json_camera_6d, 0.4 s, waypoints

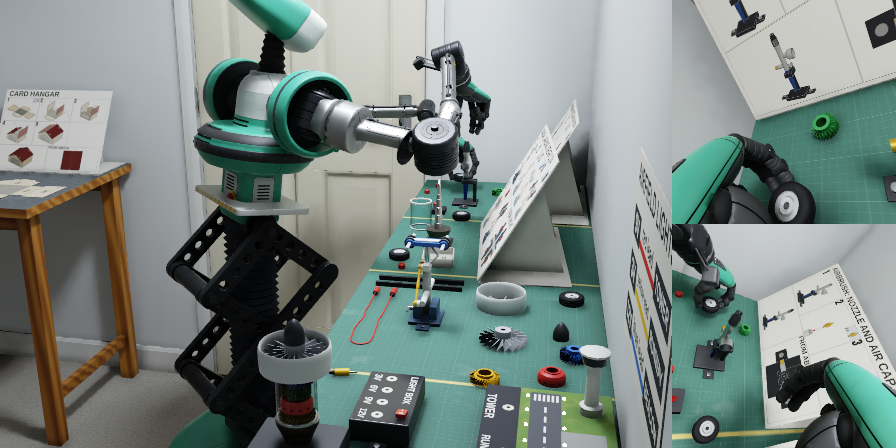R 328 -235 2023, 1 96 28, 70 -21 68, 56, tips 15 12 124, 23 83 126, 6 82 125, -10 40 66, -21 39 59. L 374 -146 2400, 3 96 29, -97 10 -23, 41, tips 15 -18 124, 23 -74 125, 6 -74 125, -10 -41 57, -22 -41 52. Base. Camera 617, -2 -96 -29
{"right": {"position": [0.328, -0.235, 2.023], "rotation": [-0.709, -0.192, 0.678, 0.705, -0.210, 0.678], "gripper": 0.056, "thumb": [0.015, 0.012, 0.124], "index": [0.023, 0.083, 0.126], "middle": [0.006, 0.082, 0.125], "ring": [-0.010, 0.040, 0.066], "little": [-0.021, 0.039, 0.059]}, "left": {"position": [0.374, -0.146, 2.400], "rotation": [0.251, 0.271, -0.929, -0.967, 0.101, -0.232], "gripper": 0.041, "thumb": [0.015, -0.018, 0.124], "index": [0.023, -0.074, 0.125], "middle": [0.006, -0.074, 0.125], "ring": [-0.010, -0.041, 0.057], "little": [-0.022, -0.041, 0.052]}, "base": [0.000, 0.000, 0.000]}

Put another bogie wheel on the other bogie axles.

{"right": {"position": [0.331, -0.195, 2.045], "rotation": [-0.709, -0.192, 0.678, 0.705, -0.212, 0.677], "gripper": 0.056, "thumb": [0.015, 0.011, 0.124], "index": [0.023, 0.083, 0.126], "middle": [0.006, 0.082, 0.125], "ring": [-0.010, 0.040, 0.067], "little": [-0.021, 0.039, 0.059]}, "left": {"position": [0.322, -0.214, 2.386], "rotation": [0.251, 0.271, -0.929, -0.968, 0.098, -0.233], "gripper": 0.026, "thumb": [0.016, -0.033, 0.121], "index": [0.023, -0.068, 0.124], "middle": [0.006, -0.067, 0.123], "ring": [-0.010, -0.042, 0.057], "little": [-0.021, -0.041, 0.052]}, "base": [0.000, 0.000, 0.000]}
